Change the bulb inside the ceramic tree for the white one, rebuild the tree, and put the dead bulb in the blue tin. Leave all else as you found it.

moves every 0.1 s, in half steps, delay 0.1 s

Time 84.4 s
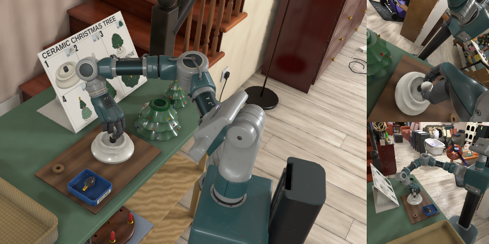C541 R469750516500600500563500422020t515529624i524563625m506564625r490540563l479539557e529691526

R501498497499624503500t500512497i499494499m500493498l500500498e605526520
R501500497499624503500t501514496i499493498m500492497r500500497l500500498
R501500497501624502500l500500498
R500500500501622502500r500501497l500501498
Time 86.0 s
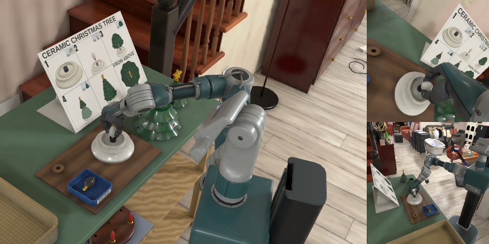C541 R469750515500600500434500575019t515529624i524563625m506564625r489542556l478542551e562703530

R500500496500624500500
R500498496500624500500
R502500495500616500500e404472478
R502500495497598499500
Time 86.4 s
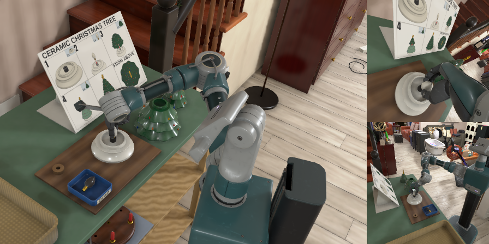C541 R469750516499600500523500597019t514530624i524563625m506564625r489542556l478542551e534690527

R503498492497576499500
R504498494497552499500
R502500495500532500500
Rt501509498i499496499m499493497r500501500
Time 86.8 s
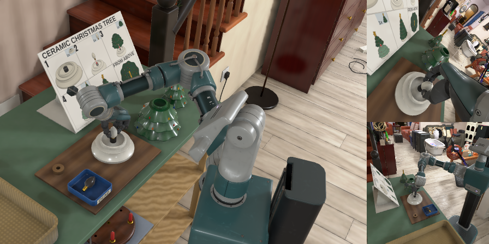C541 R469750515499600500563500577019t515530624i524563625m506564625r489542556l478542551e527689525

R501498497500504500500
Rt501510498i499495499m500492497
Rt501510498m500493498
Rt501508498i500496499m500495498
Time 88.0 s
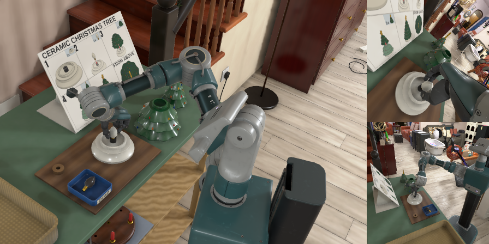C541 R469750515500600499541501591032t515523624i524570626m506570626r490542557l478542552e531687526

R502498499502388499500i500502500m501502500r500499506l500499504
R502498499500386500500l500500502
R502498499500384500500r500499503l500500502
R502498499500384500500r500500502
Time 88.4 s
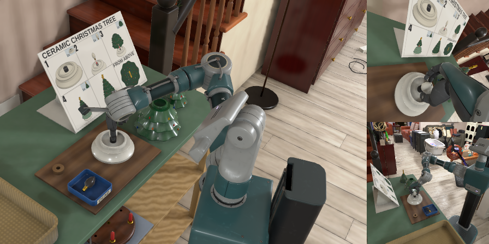C541 R469750515500600499474501596036t515521624i524572626m506573626r490541563l478540556e545693529

R502498499501386502500r500500502l501500502
R502498499501388502500r500500502
R502500499500392500500r500500502l500500502
R500498500500398500500
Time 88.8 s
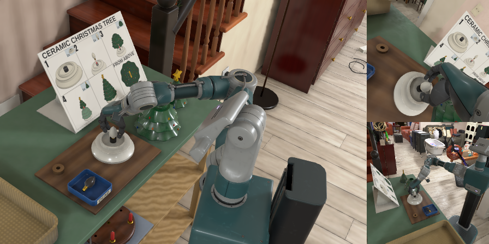C541 R469750515501600500409501541037t515521624i524572626m507573626r490540565l479540558e570708529

R500498500498402501500
R502500499498404501500l501499501
R502500499498402501500
R499498498497400499500
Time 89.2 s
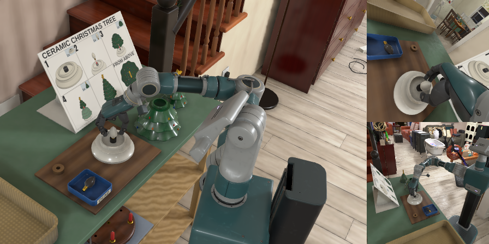C541 R469750515500600501403500475037t515521624i524572626m507573626r490540566l479539560e573709528

R499498498499396498500
R501498497499390498500e429456510
R501498497500386500500
R501496497500384500500
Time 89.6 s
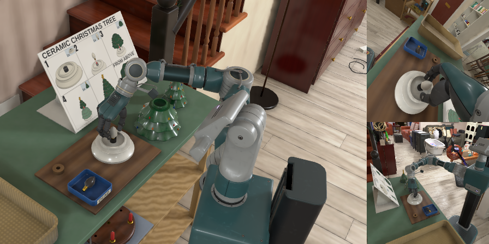C541 R469750516500600501446500416037t515521624i524572626m507573626r490540566l479539560e559701530

R500498496499382498500e394462496
R501498497499382498500
R501498497499382498500
R504500498501382497500e405476479
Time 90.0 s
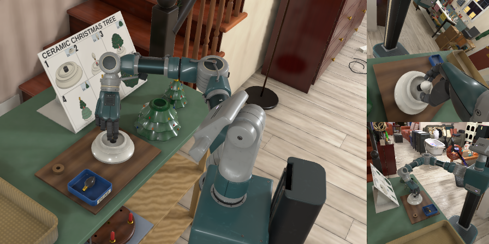C541 R469750515499600499524500403037t515521624i524572626m507573626r490540566l479539560e539695529

R504500498504384498500e415472477
R502496499504400498500
R502498499501422497500e456486484
R503500501501454497500
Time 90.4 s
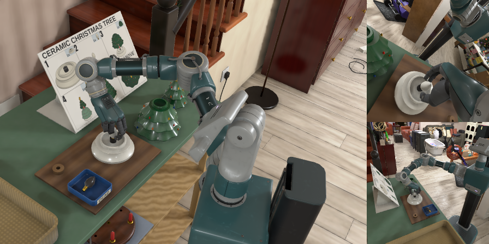C541 R469750515499600499580500440037t515521624i524572626m507573626r490540566l479539560e526691525

hold
hold
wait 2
R503498496t500505500i500495500m500495500
Rt500510500i500489500m500489500
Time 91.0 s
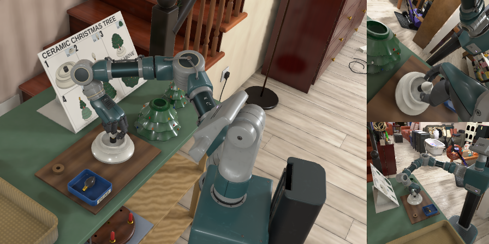C541 R470750516500600500585500447036t515521624i524572626m507572626r490540566l479539560e525690525

Rt500503500i500498500m500498500
R504498498t500508499i499496499m500496499r500500498l500501499
Rt500499500i500496500r500500499l500501500
R503500496501504502500t500505499i500495499m500495499
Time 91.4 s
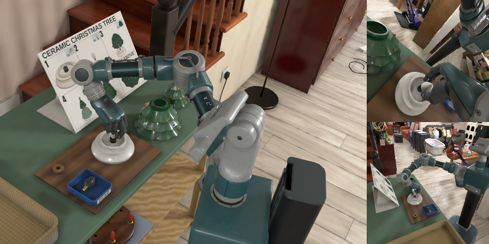C541 R470750516500600500585500447024t515527624i524566625m507566625r490540565l479539559e525690525

R501500497501526502500t501510497i499494498m499494498r500500498l500500498
R501500497500552500500t502515496i499494498m499493498r500500497
R501500497500584500500t501514496l501500497e543510515
R501500497501606502500m500493498r500500497l501501498
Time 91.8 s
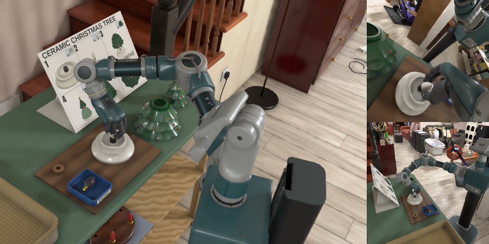C541 R470750516499600500575500433020t515528624i523562625m506564625r490540564l479540558e527691526

R501500497501618502500r500500497l501501498
R501500497499620503500t500512497l500500498e603526519
R499500498499620503500r500500497l500500498
R500500500501620502500
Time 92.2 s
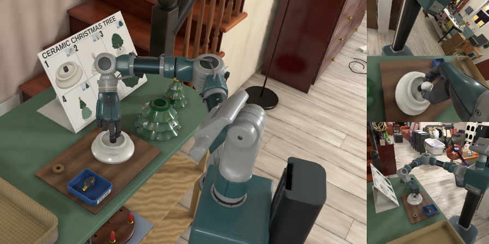C541 R470750515500600500496500400019t516529624i524562625m506564625r490540560l479540555e548696530

R500500500501622502500r500501497l500501498
R500500500502620504500
R500500500502612504500
R498500501501606502500m500492497r500501499l500501498
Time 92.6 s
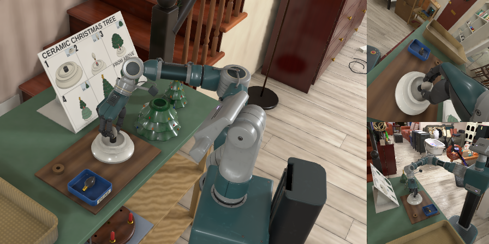C541 R470750515500600500424500435019t516529624i524563625m506564625r490541557l478541553e568706529

R498500501501602502500
R500500500501598502500
R499500498501596502500t499512497r499502499
R499500498501598502500
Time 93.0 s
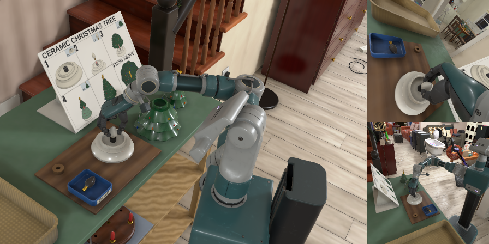C541 R469750515500600500400500499019t516529624i524562625m507564625r490542556l478542551e574710528

R499500498501600502500
R502500499501606502500
R501500497500610500500
R501500497500616500500e397440508
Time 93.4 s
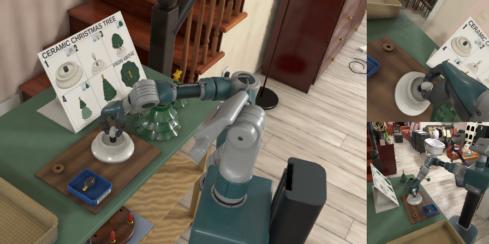C541 R469750516500600500423500564019t515529624i524562625m507564625r490543556l478542551e564704530

R498500496501618502500
R500498496501612502500e389436492
R499500494500600500500
R502500495499582498500
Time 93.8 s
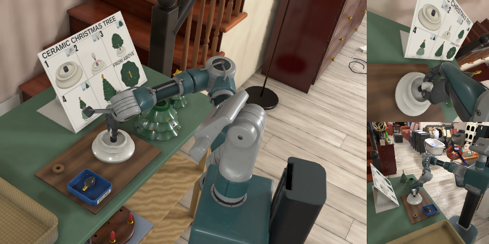C541 R469751516499600500482499598019t513529624i524562625m507565625r490543556l478542551e546695530

R502500495499564498500
R502500495498548501500t504511497m499490496
R502500495498538501500
R502500495498526501500e484492494
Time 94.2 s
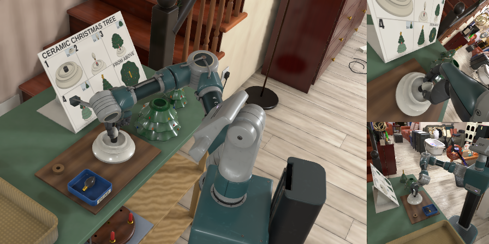C541 R469751516499600501532500595019t512529624i524561625m507566626r490543556l478542551e533691527

Rt506512497
hold
hold
R501498497500502500500t504509498i499498499m500493498
Rt501503500i500499500m500498500
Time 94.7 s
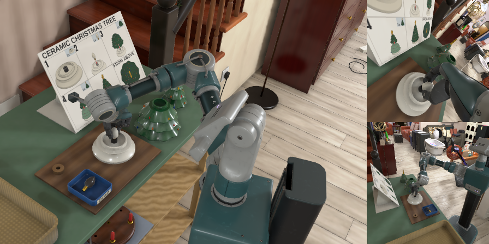C541 R469751515499600500540500592019t512529624i524561625m507565625r490543556l478542551e532690527

Rt499499500i500501500m500501500
R501498497500500500500t500499500i500501500m500501500
R501488497t500498500i500502500m500502500
R503472496500498500500t500497500i500503500m500502500
R504446500500496500500t501494500i500509500m500506499r500499502l500499501
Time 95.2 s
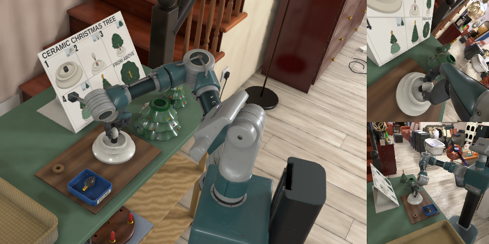C541 R469749515499600500540500592024t512527624i524563625m507568626r490543556l478542551e532689527

R512430507500488500500t502489500i500514500m499511499r500498504l500498504e533486504
R528440526500470500500t502485500i500517500m499515499r501497505l501497504e568496511
R546460544502450499500t502483500i500518500m500516500r500499506l501499505
R559480556502438499500t501486500i500514500m500512500
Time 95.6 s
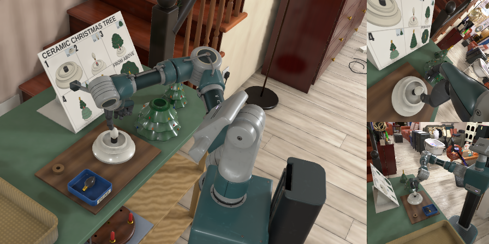C541 R471739517499600500531500595046t514517624i524576625m506578625r490541559l478540554e538687527

R560488560502434499500r500500504l500500503
R560490560501432497500
R559490558501432497500r500500502l500500502
R561492557502432499500
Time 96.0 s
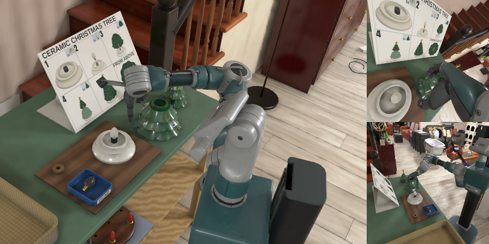C541 R484735531500600500480500598072t514503624i524590625m506590625r490540565l478539558e570707529

R561492557502432499500r500500501l501500501
R559492558502432499500e580592459
R556492555500434500500e558576460
R548494548500442500500e542556468
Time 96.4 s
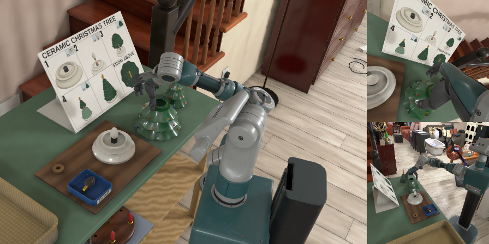C541 R496734543499600500438500579072t514503624i524590625m506590625r490540566l479539559e586725521

R541494538502452499500e527534478
R528496526502468499500e512522488
R517496516500480500500
R507498505500490500500
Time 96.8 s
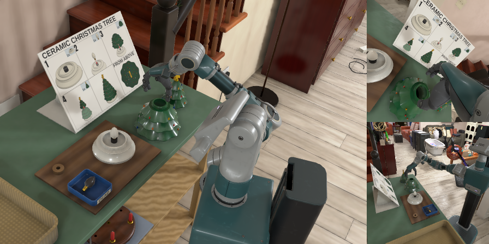C541 R504733550499600500418499557072t514503624i524590625m506590625r490540566l479539559e590730518

hold
hold
hold
Rt501499500i500503500m500501500
Rt501490499i499513497m500508499r500499505l500499502
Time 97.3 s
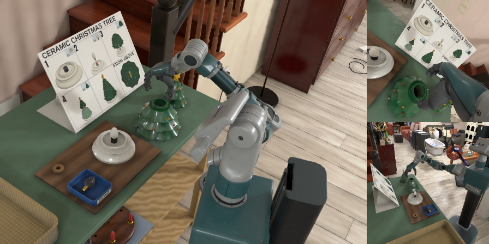C541 R504733551499600500416499555073t515503624i524591625m506590625r490540566l479539559e590730518

Rt500476494i498527490m499516496r498509529l500500517
R499498498t500469488i497529487m498532488r495543548l497519540
Rt500472485i498525486m498532485r494575537l492561539
Rt500483487i499515490r497575513l490581511
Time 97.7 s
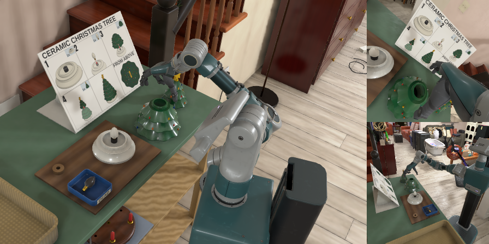C541 R504733551499600500416499555096t515472614i521622613m505620615r485577614l476557600e590730518

Rt500493493m499510493r502548494l491563488
Rt500497496r503522491l499528483
Rm500501499r502511494l501508492
R500508496
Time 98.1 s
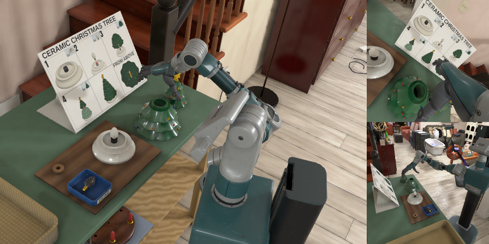C541 R504733551499600500416499555096t515464606i521629607m504630608r487628607l470619590e590730518

R502520495499500498500r500503498l500504495
R502544490497500495500l499504495
R503570488499500494500e520522481
R503586488499500494500e522530476
